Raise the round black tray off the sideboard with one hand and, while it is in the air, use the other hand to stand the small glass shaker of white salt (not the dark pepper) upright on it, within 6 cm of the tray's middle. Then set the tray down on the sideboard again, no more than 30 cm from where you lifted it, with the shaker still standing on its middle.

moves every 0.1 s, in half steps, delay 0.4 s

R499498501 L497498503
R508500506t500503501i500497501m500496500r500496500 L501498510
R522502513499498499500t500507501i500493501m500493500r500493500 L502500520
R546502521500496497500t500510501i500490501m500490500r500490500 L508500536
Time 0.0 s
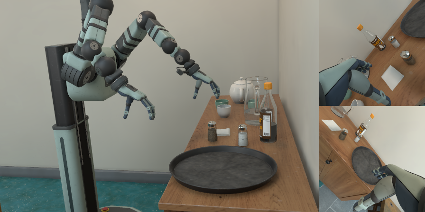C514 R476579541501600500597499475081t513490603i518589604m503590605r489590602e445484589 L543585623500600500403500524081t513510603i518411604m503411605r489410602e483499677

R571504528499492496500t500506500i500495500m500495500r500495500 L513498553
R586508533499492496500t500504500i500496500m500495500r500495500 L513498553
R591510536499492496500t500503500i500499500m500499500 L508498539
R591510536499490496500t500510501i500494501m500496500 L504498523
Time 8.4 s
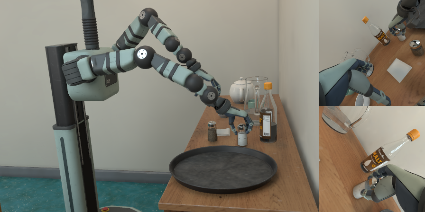C514 R571610578517598501598483507029t513518604i517558605m503561605r489554602e481533595 L546585636500600500403500524081t513510603i518411604m503411605r489410602e484496686

R487498576500486500500
R490506567500488500500
R491514553500492500500
R494518532500494500500e503512500
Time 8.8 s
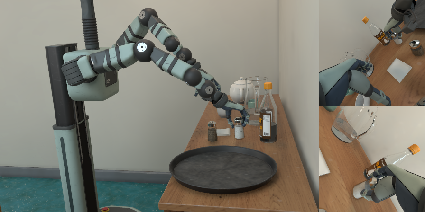C514 R569606588518598502597482513029t513518604i518558605m503561605r489554602e481529600 L546585636500600500403500524081t513510603i518411604m503411605r489410602e484496686

R495518515e502512487
R496512504e504512486
R497506500e502510490
Re502508490
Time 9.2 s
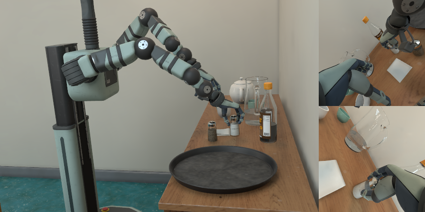C514 R568609601517598503596482521029t513518604i518558605m503561605r489554602e481527608 L546585636500600500403500524081t513510603i518411604m503411605r489410602e484496686

hold
hold
Rt500513497i499493498m501495499r500499500 Lt500498501i500502501m500502500r500502500
Rt500504500i500498500m500499500 Lt500495501i500505501m500506500r500506500
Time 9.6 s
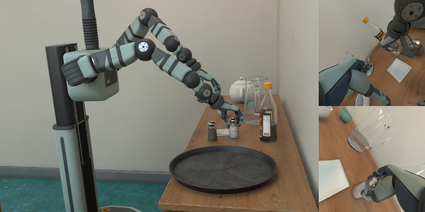C514 R568611602517598504596482522029t513518604i518558605m503561605r489554602e481528606 L546585636500600500403500524081t513510603i518411604m503411605r489410602e484496686

Rt500499500i500501500m500501500r500501500 Lt500492501i500508501m500509500r500509500
Li500505500m500505500r500506500
Ri500501500m500501500r500501500 Lt500495500i500505500m500505500r500505500
Rt500499500i500501500m500501500r500502500 Lt500499500i500501500m500501500r500504500
Rt500497500i500503500m500504500r500504500 Lt500493501i500504501m500503500
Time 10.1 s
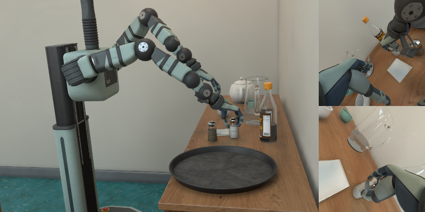C514 R568611602517598504596482522031t512516605i518558605m503562605r489554602e481528606 L546585636500600500403500524080t513507604i518415605m503414605r490414602e484496686

Rt500493500i500509500m500507500r500509500 L499498501t500498500i500502500r500501500
Rt500491500i500511500m500509500r500515500 Lt500497500m500501500r500501500
Ri500510500 Lt500491500i500504500m500503500
Rr500509500 Lt500501500i500499500m500501500
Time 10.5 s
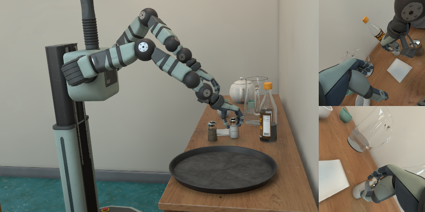C514 R568611602517598504596482522033t513515604i518560605m503563605r489556602e481528606 L546585636500600500403500524069t513501604i518420605m503419605r490420602e484496686

Li500499500m500501500
hold
hold
hold
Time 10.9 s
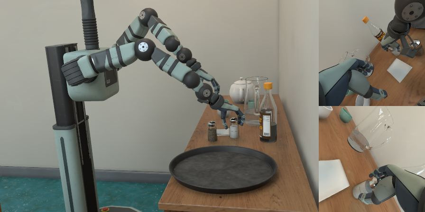C514 R568611602517598504596482522052t512507605i518571605m503572606r489570602e481528606 L546585636500600500403500524059t513495605i518424606m503422605r490422602e484496686

R499492501
R499482501
R497460503
R496438501
R496420501e485452489
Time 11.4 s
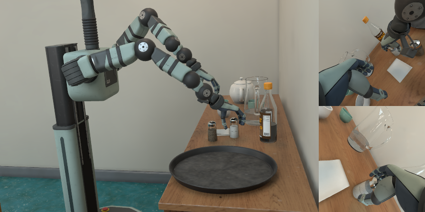C514 R568611602517598504596482522054t512506605i518573605m503573605r489573602e481528606 L546585636500600500403500524064t513499605i518422606m503422605r490422602e484496686

R494416500503504503500
R487424488508514509500
R476440476513526515500 L499500499
R464456460521540524500 L503500495497500500500
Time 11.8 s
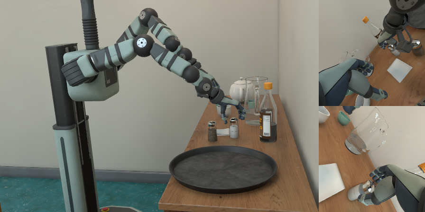C514 R568601602518598504596482522054t512506605i518573605m503573605r489573602e478519606 L546585636500600500403500524064t513499605i518422606m503422605r490422602e484496686

R455468449527552530500 L508500485492500500500
R451478445528558531500 L522500464483502502500
R449486446525560531500 L536500447474502504500
R449492446522562531500 L545502436469502504500
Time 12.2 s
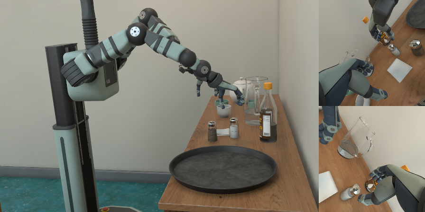C514 R564587599510599509599489507054t512506605i518573605m503573605r489573602e473509603 L546585635500600500403500524064t513499605i518422606m503422605r490422602e485496686

R449498446521562532500 L548504430466502504500
R448498447518562532500 L547508429466502504500
R448500447514562531500 L544514432467502502500
R448498450510564529500 L540522437469502501500
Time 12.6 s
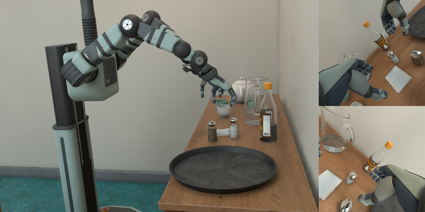C514 R553583587495596529592515464054t512506605i518573605m503573605r489573602e468502597 L552585626498599485403502525064t513499605i518422606m503422605r490422602e491503686

R448498450507566529500 L534526445472502501500
R448498450505566530500 L525522462480502502500
R448498450503564530500 L515514478487500501500
R446498452498566528500 L505506490
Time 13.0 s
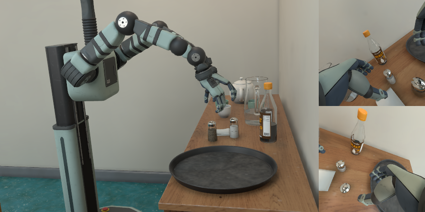C514 R542583576491589544560540431054t512506605i518573605m503573605r489573602e466500592 L563588610495592462404505526064t513499605i518422606m503422605r490422602e498518683

R446498452494566527500 L499500499497500500500
R446502452491566526500
R447508453489566526500
R447524453486566523500
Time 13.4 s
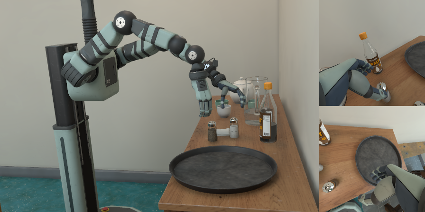C514 R532583564496586551510551415054t512506605i518573605m503573605r489573602e465501589 L568593602493587450404507526064t513499605i518422606m503422605r490422602e500527681

R449536455482566522500
R446548454479566521500
R447554456478564520500
R447556456476564518500
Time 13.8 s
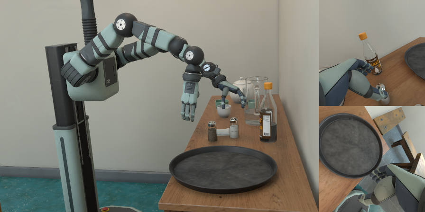C514 R521584553504589546458543420054t512506605i518573605m503573605r489573602e467505587 L568592601493586450404508526064t513499605i518422606m503422605r490422602e500527681

R446556454472564517500
R447556456471562515500
R454552461472556514500
R463538471477542510500
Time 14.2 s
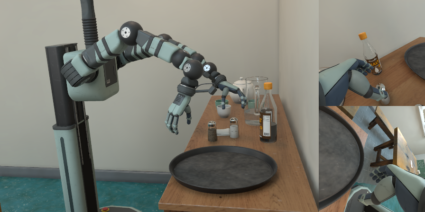C514 R511594544508595531422526442054t512506605i518573605m503573605r489573602e471512585 L568592601493586450404508526064t513499605i518422606m503422605r490422602e501527681

R477522483484528506500e505534490
R486508494
hold
R498498504500500500500
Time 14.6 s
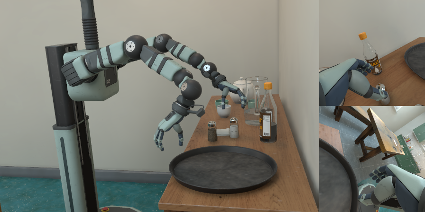C514 R499608532505600505401506485054t512506605i518573605m503573605r489573602e475527579 L568592601493586450404508526064t513499605i518422606m503422605r490422602e501527681

R500498503
hold
hold
hold
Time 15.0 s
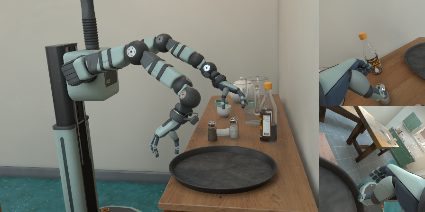C514 R497610530503600500400503493054t512506605i518573605m503573605r489573602e475528578 L568592601493586450404508526064t513499605i518422606m503422605r490422602e501527681

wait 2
R499510501 L497506503
R499524501 L496516501
R499538501 L496532501
R496544501 L496542501
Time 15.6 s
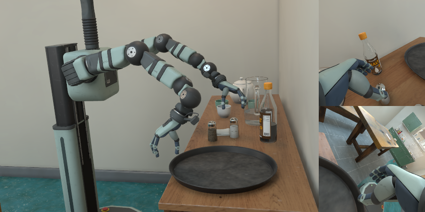C514 R497610530503600500400503493054t512506605i518573605m503573605r489573602e475529578 L568592601493586450404508526064t513499605i518422606m503422605r490422602e501527681

R483534505500500497500 L496544501
R465520509500500494500 L496540501
R444510512499500484500 L496534501
R427508517501500475500 L497528503
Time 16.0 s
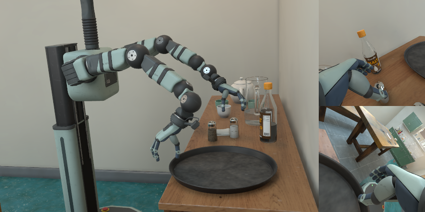C514 R497616529503600500400503494054t512506605i518573605m503573605r489573602e475534577 L568598601493586450404507526064t513499605i518422606m503422605r490422602e501531680

R414508523503500468500 L494524503
R415508525502500466500t499504500 L494520503
R431508522502500472500t499505500 L497514503
R454506517501500480500 L498510504
